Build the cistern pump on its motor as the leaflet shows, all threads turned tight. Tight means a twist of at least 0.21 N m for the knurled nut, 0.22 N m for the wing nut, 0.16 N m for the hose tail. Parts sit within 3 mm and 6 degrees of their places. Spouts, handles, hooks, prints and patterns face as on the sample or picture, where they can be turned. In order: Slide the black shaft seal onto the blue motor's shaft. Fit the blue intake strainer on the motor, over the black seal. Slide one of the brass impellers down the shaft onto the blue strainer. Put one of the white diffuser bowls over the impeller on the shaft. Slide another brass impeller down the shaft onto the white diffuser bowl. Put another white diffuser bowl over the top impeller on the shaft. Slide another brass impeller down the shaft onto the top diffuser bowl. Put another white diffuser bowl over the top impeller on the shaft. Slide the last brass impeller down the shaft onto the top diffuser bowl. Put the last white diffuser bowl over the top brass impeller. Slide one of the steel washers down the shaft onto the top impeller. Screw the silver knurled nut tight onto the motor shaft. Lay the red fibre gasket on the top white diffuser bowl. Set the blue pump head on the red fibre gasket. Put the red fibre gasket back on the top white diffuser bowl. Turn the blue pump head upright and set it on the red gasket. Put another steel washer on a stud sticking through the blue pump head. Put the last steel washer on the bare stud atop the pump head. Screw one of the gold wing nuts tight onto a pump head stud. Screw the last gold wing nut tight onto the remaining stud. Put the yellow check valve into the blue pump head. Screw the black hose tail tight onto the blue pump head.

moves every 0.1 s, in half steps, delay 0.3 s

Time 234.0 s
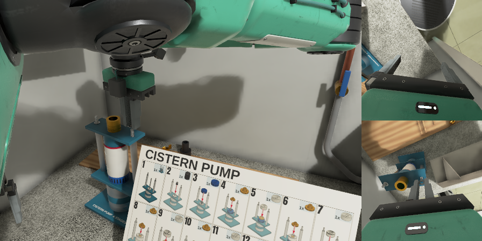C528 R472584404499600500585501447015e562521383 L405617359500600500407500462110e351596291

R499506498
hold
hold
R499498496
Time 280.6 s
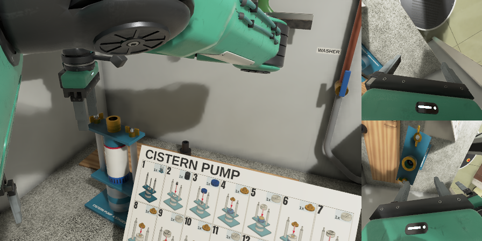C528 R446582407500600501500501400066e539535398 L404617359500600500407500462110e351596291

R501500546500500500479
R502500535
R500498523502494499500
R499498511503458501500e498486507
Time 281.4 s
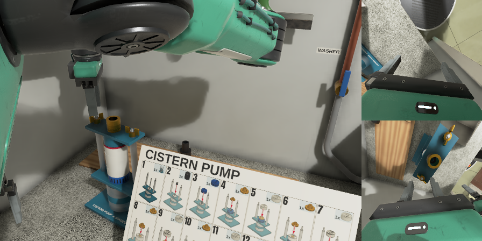C528 R447581421499600501528501404045e538531400 L404617359500600500407500462110e351597291

R499510498500474500500
R499516496500474500500
R499520496500470500500
R499520496500468500500
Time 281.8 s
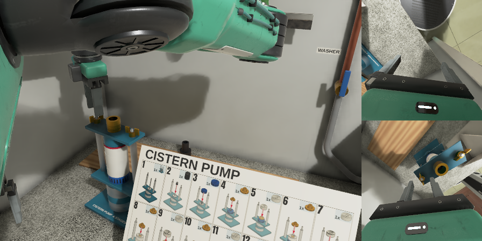C528 R447582421499600501557501418045e538530400 L405617359500600500407500462110e351597291

R499520496500468500500
R499518496500472500500
R499512498500480500500
R499506498500490500500
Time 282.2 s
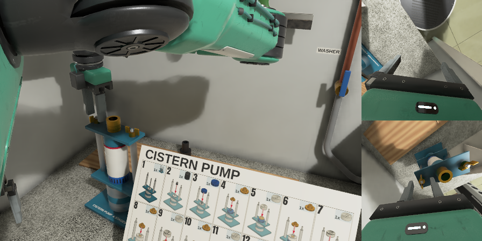C528 R447586421499600501574501432045e538531400 L405617359500600500407500462110e351597291

hold
hold
R499496496500500500460
R499496496500500500460
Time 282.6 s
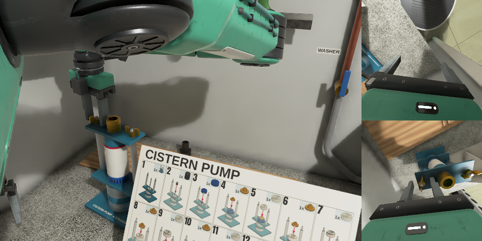C528 R447589421499600500581501442045e538532400 L405617359500600500407500462110e351597291

R499498498500500500460
R499498498500500500478
hold
hold
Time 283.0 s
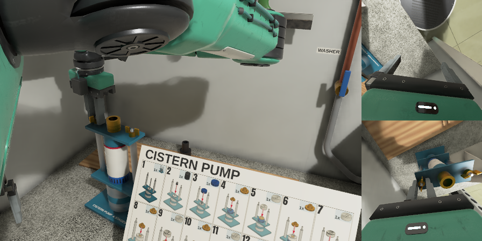C528 R447589420499600500581501442017e538532400 L405617359500600500407500462110e351597291

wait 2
R499498498500546500500
R499498498500590500500
R499498498500608500500
R499498498499606498500e495512498
R499498498499588498500
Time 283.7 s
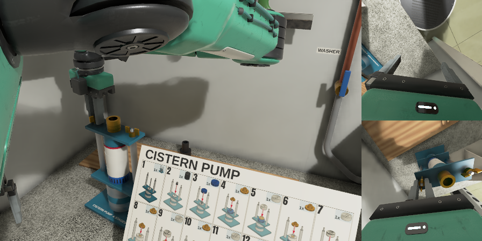C528 R447589420499600500574501432016e538533399 L404617359500600500407500462110e351597291

R499498498499564498500
R499498498500536500500
hold
hold
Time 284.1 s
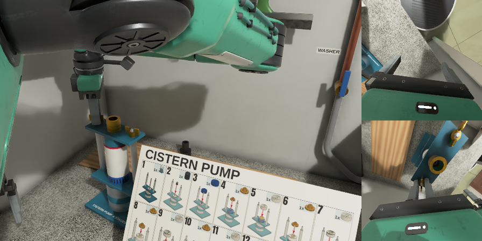C528 R447589421499600500510501400016e538535398 L405617359500600500407500462110e351597291

hold
R501498496500544500500
R501498496500590500500
R501498496497608499500
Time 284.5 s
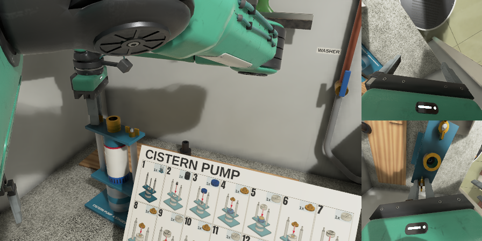C528 R447589421499600500494500400016e538536398 L405617359500600500407500462110e351597291

R499498496497606499500e495514498
R499498496499588498500
R499498496500564500500
R499498496500536500500
